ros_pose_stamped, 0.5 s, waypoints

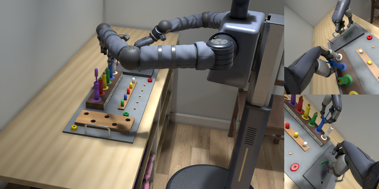R 540 -137 103, 11 6 -99, 87 47 13, 12, tips 18 27 106, 17 66 108, 7 43 74, -10 40 66, -21 40 59. L 625 42 141, 3 1 -100, -29 96 0, 17, tips 16 -31 124, 23 -62 125, 7 -63 125, -10 -42 56, -22 -41 51. Base. Camera -101 1437 854, 31 -81 -50, -92 -39 5
right_pose: {position: {x: 0.5399, y: -0.1367, z: 0.1031}, orientation: {x: 0.511, y: 0.857, z: 0.056, w: 0.033}}
right_gripper: {position: 0.0123}
right_thumb: {thumb_x: 0.0175, thumb_y: 0.0275, thumb_z: 0.1065}
right_index: {index_x: 0.0173, index_y: 0.0664, index_z: 0.1078}
right_middle: {middle_x: 0.0066, middle_y: 0.0432, middle_z: 0.0736}
right_ring: {ring_x: -0.0099, ring_y: 0.0405, ring_z: 0.0662}
right_little: {little_x: -0.0213, little_y: 0.0395, little_z: 0.0592}
left_pose: {position: {x: 0.6253, y: 0.0419, z: 0.1411}, orientation: {x: -0.147, y: 0.989, z: 0.005, w: 0.017}}
left_gripper: {position: 0.0168}
left_thumb: {thumb_x: 0.0159, thumb_y: -0.0306, thumb_z: 0.1240}
left_index: {index_x: 0.0234, index_y: -0.0622, index_z: 0.1252}
left_middle: {middle_x: 0.0066, middle_y: -0.0626, middle_z: 0.1248}
left_ring: {ring_x: -0.0097, ring_y: -0.0420, ring_z: 0.0561}
left_little: {little_x: -0.0218, little_y: -0.0414, little_z: 0.0508}
base: {forward: 0.0000, left: 0.0000, turn_left: 0.000}

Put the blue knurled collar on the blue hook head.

right_pose: {position: {x: 0.5400, y: -0.1371, z: 0.1030}, orientation: {x: 0.511, y: 0.857, z: 0.056, w: 0.033}}
right_gripper: {position: 0.0128}
right_thumb: {thumb_x: 0.0175, thumb_y: 0.0275, thumb_z: 0.1059}
right_index: {index_x: 0.0170, index_y: 0.0663, index_z: 0.1077}
right_middle: {middle_x: 0.0066, middle_y: 0.0432, middle_z: 0.0737}
right_ring: {ring_x: -0.0099, ring_y: 0.0405, ring_z: 0.0655}
right_little: {little_x: -0.0211, little_y: 0.0395, little_z: 0.0592}
left_pose: {position: {x: 0.6240, y: 0.0397, z: 0.1408}, orientation: {x: 0.211, y: 0.977, z: -0.005, w: 0.019}}
left_gripper: {position: 0.0022}
left_thumb: {thumb_x: 0.0154, thumb_y: -0.0441, thumb_z: 0.1198}
left_index: {index_x: 0.0224, index_y: -0.0558, index_z: 0.1232}
left_middle: {middle_x: 0.0063, middle_y: -0.0565, middle_z: 0.1222}
left_ring: {ring_x: -0.0098, ring_y: -0.0435, ring_z: 0.0556}
left_little: {little_x: -0.0215, little_y: -0.0414, little_z: 0.0507}
